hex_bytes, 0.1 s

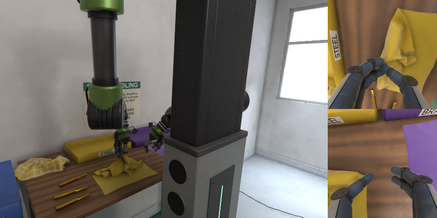R -54 437 997, -28 91 32, 75 0 67, 37, tips 0 -27 145, 12 26 147, -12 26 147. L -198 424 888, -14 98 15, 65 20 -73, 0, tips 0 3 145, 12 -5 147, -12 0 146. Base. Camera 1344, 1 21 98, 100 -4 0

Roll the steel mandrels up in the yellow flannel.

800800800800800800B538008008008008008008008008008027728607A27FB7F4FF1800800800800800800800800800800800800
